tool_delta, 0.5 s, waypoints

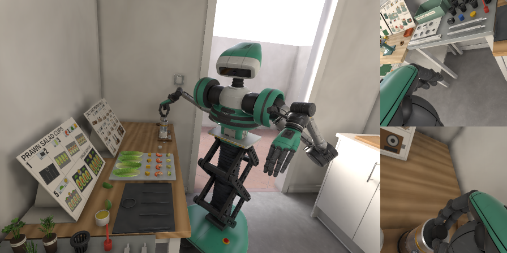R -161 447 1504, -1 100 0, -91 -1 42, 19, tips 15 30 124, 25 64 125, 7 65 125, -10 43 56, -22 42 51. L 331 333 624, 0 100 0, 68 0 73, 96, tips 15 12 123, 21 -106 124, 4 -106 125, -13 -107 122, -28 -104 102. Base. Camera 1397, 3 33 94, 100 -10 0

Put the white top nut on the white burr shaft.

R499501488500500500517t501490501i499508500m500507500r500498506l501498505 L500500500 B500500500
